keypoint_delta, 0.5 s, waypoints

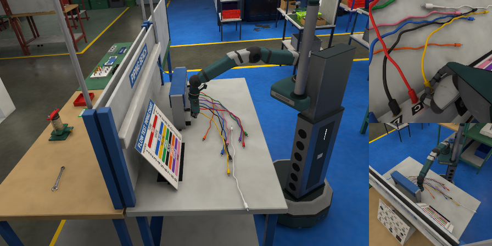R -34 906 1466, -35 76 54, 17 62 -76, 2, tips 23 35 106, 18 60 108, 7 45 63. Base. Camera 964, -5 55 83, 100 9 0

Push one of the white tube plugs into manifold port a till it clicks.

R534444476502492512499507491t494490501i499509499m500498510 B500500500
